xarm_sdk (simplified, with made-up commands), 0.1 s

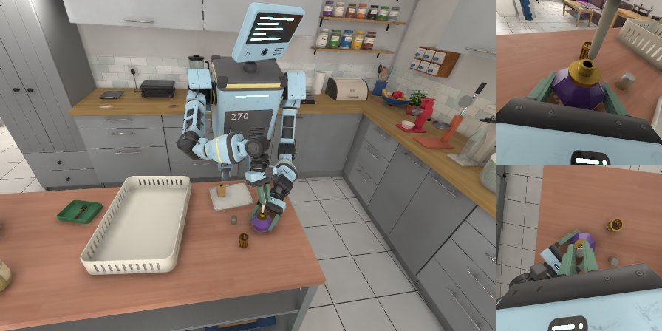R 612 -66 155, 36 11 -93, 30 -96 0, 14. L 611 -70 26, 64 -67 -37, -72 -69 0, 80. Base. Camera 1198 -322 744, -79 24 -57, 25 97 6
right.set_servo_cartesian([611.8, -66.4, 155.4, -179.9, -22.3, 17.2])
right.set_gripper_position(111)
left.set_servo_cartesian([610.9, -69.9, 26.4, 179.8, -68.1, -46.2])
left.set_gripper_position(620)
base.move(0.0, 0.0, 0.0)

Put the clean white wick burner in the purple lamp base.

right.set_servo_cartesian([611.9, -65.4, 150.9, -179.8, -22.3, 17.2])
right.set_gripper_position(75)
left.set_servo_cartesian([610.8, -70.0, 26.4, 180.0, -68.0, -46.5])
left.set_gripper_position(542)
base.move(0.2, 0.0, 0.0)
